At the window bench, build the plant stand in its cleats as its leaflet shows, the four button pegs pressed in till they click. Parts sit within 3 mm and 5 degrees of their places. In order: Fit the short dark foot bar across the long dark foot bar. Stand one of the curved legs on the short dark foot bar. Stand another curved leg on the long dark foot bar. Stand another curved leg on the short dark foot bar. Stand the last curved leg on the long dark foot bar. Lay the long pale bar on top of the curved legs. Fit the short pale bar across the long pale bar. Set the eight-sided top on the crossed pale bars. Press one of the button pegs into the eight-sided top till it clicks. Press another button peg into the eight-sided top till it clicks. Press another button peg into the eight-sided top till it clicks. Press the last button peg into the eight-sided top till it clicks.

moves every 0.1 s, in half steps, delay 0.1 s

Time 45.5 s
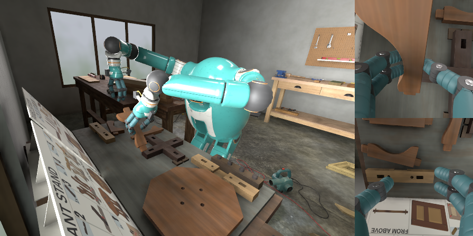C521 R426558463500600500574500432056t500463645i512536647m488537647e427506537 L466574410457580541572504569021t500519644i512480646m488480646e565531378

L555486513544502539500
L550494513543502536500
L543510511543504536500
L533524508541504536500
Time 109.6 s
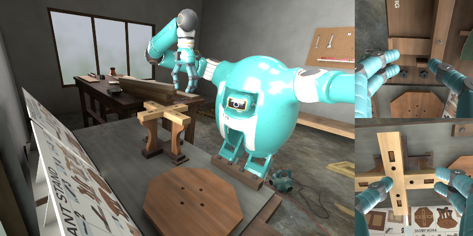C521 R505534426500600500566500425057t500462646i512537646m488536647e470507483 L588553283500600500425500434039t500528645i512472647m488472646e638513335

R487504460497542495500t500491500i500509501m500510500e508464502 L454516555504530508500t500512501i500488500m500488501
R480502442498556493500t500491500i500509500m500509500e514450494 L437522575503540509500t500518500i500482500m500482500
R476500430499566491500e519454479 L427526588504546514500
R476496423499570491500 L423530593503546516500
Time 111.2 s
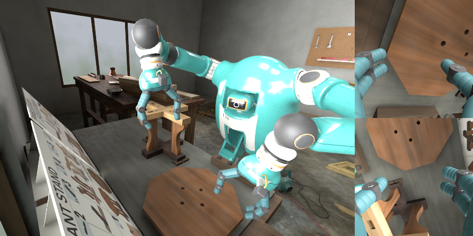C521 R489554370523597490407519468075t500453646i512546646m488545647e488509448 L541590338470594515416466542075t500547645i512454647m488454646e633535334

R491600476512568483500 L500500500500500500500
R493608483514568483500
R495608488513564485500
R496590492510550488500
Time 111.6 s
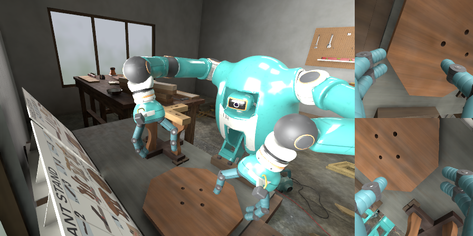C521 R487577366529595487407531521075t500453646i512546646m488545647e489523445 L541590338470594515416466542075t500547645i512454647m488454646e633536334

R499566497507534492500
R500534500504518495500
R500512500
hold
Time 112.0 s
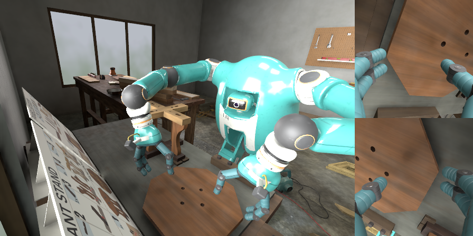C521 R487589365531594485416534542075t500453646i512546646m488545647e490528445 L541590338470594515416466542075t500547645i512454647m488454646e633535334

hold
R504518501499498502500 L503516503
R506538500501496503500 L505530504498502499500
R504544499 L503538503
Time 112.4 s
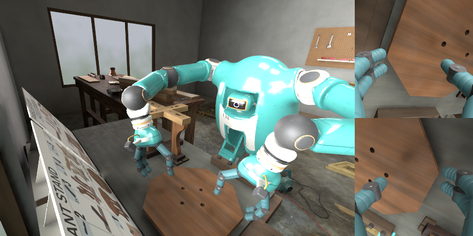C521 R488592365530594485415534541075t500453646i512546646m488545647e490531445 L541593339470594515416466542075t500547645i512454647m488454646e633537335

R503536499 L500536500
R503530499 L497532501
R505522497 L495522503
R508512496e506498495 L492512504
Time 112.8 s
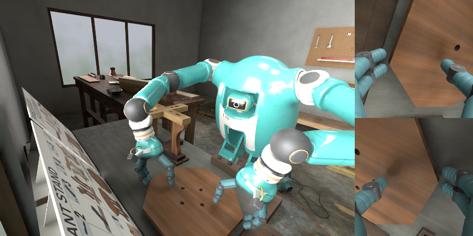C521 R488599365530594486415533541075t500453646i512546646m488545647e492534444 L541600339470594515416467543075t500547645i512454647m488454646e633540335

R510504495 L490504505
R513500493 L487500507
R512502495 L488502505
R508500496 L493500502
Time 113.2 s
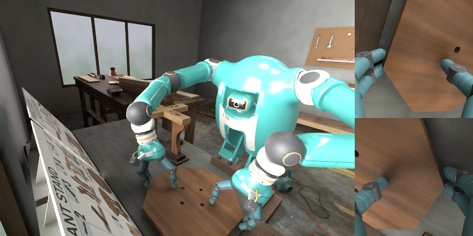C521 R491600364530594486415533541076t500453646i512546646m488546647e493534443 L539601340470594515416467543076t500547645i512454647m488454646e630541335

hold
Lm500502500
hold
Rt500504500m500499500 Lt500496500i500501500m500501500
R500492500i500496500m500497500 L499494502i500503500m500504500
R500484500t500508499i500493500m500493500 L499486502t500491500i500507500m500507500
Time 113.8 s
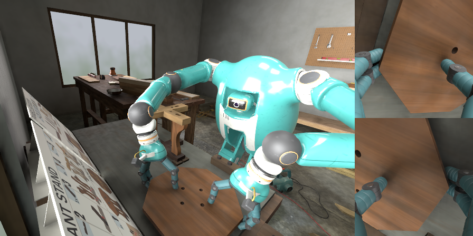C521 R491600363530594486415533541076t500455646i512548646m488548647e493533443 L539601340470594514416467543076t500545645i512453647m488452646e630541335

R502474501t500511499i500489500m500489500 L497474501t500488499i500511500m500512500
R502470501t500511499i500488500m500488500 L497468501t500489499i500511500
R503478499t500511498i500486499m500486499 L497476501t500504500i500504500m500504500
Rt500492501i500497500m500496500 Lt500508501i500504500m500504500
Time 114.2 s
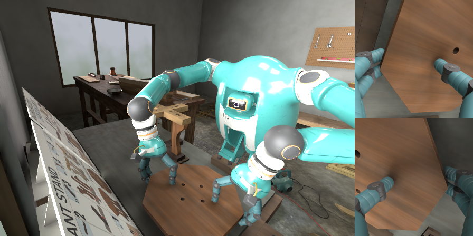C521 R491595364530594486415533541062t500465645i512544647m488545647e492531444 L539596340470594514416467543063t500536645i512455647m488455647e630539335

Rt500489501i500497500 Lt500510501m500505500
Rt500487501m500497500 Li500506499
R504496499t500494500i500496500 L497494503t500498500i500502500m500503500
R504486499t500499500m500495500 L497484503t500490499i500505500m500506500
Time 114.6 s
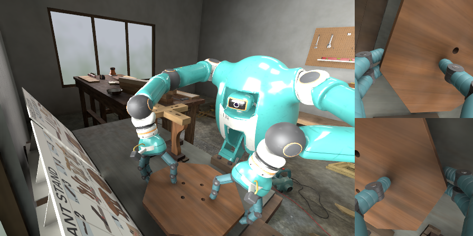C521 R491595364530594486415533541073t500455646i512545647m488545647e492531444 L539596340470594514416467543073t500545646i512455647m488454647e630539335

R504472499t500502500i500495500m500494500 L497468503t500485498i500509500m500509500e499480497
R504456499i500494500m500493500 L497454501t500486498i500511500m500512500e499472496
R504442499 L497442501
R505430497i500493500m500492499 L499430504t500497500i500508500m500509500
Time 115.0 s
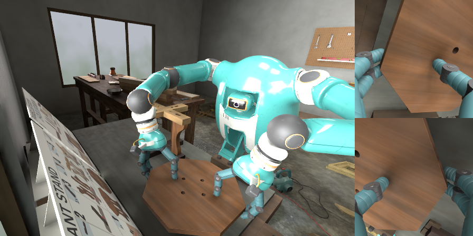C521 R491589364530594486415533541072t500456646i512545647m488545647e490527445 L539589340470594515416467543061t500533644i512456647m488455647e631534334

R504416499i500492500 L496418505t500500501i500506500m500506500
R505404506m500491499 L495406511500500500500t500502501i500504500m500505500
R502394515i500492500e491438514 L493394521t500503501m500504500
R494390532i500491500m500490500 L488392538i500503499
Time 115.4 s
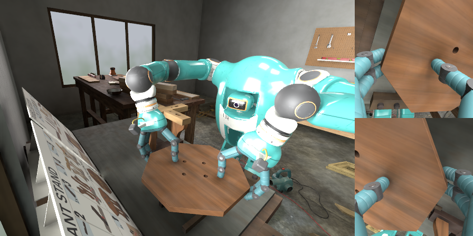C521 R490570365530594485415533541071t500456646i512544647m488544646e489516447 L538571341469594515416466542061t500533645i512455647m488455647e629526334

R488398551 L481398555t500503500m500504499
R481412569 L473412573t500503500m500504500
R476426583 L469426587i500504500m500504500
R471442594i500494499 L465442600
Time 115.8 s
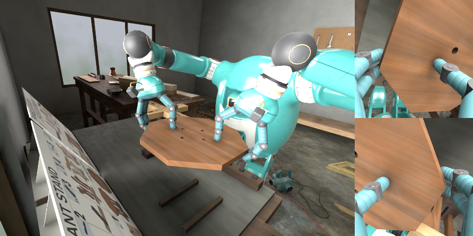C521 R486550377530594485415533541068t500456646i512541647m488542647e480506460 L534551354469594514416466542066t500536645i512454646m488453647e620519334

R469454601501498498500e458476596 L465454606i500504500
R469470606i500495499e463482598 L464470610t500501500
R468480609e469492601 L461480612
R466490611i500497500e476498606 L461490613m500505500
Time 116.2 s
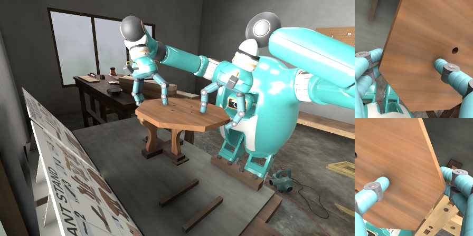C521 R479542399530594485415533540067t500456646i512540646m488541647e471503483 L526542376469594514416466542067t500537645i512453646m488453647e603515337

R464500610e483500603 L460500615498500499500
R464510610m500495500 L461508613
R467516607i500497500 L462516610t500501500
R471522594i500498500 L468524595
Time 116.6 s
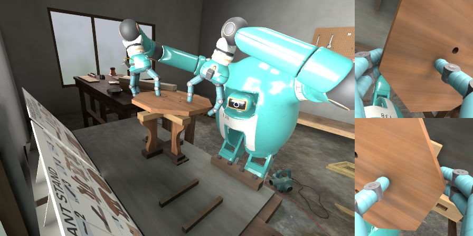C521 R470543423530594485415533540067t500456646i512540647m488541647e468504506 L518543400470594514416467542068t500538645i512453646m488453647e584513345

R477528575 L474528576
R487528550m500495499 L482528551t500499500i500505500m500506500
R493524529i500498499 L489524530
R496514511 L495514515t500498500
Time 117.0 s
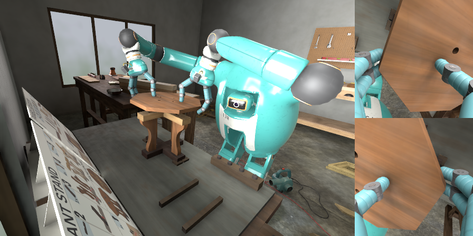C521 R465549438530594485415534540068t500457646i512541647m488541647e469506517 L513549415470594514416466543068t500538645i512453646m488453647e575515351

Ri500498500 Lt500499500
R502500501m500495500
Ri500499500 Lm500505500
R500502500 L497500501t500500501
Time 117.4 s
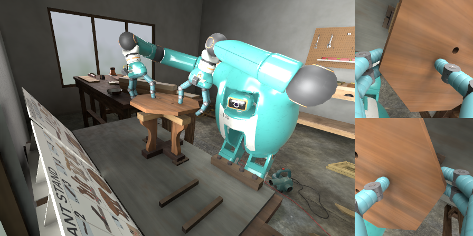C521 R465550439530594486415533540068t500457646i512542646m488542646e469507517 L513551416469594514416466542067t500538645i512453646m488453647e575515351

R498510499500502500500m500495500 L494510498i500504500
R496520499 L490520497501502498500
R496520499500502500500i500498500 L492520498m500504500
R498514499 L496514499
